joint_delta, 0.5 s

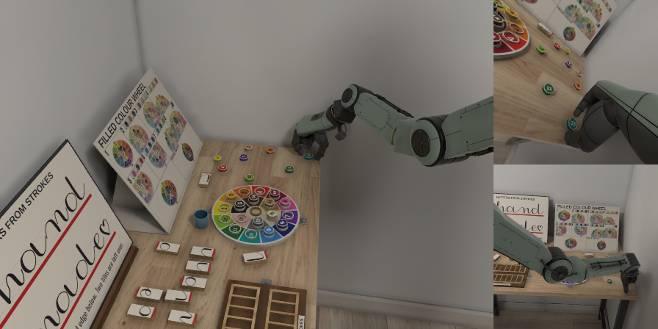R joints 64 38 45 26 -53 -61, 463 -606 24, -5 -17 -98, 96 -28 0, 20, tips 19 28 148, 20 84 150, 8 52 90, -14 48 79. Torso joints 712. Base. Camera 475 568 815, 13 -80 -59, -99 -17 2

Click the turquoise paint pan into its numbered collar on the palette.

R500501497501502499488t500509500i501491500m500500500r500500499 B500500500
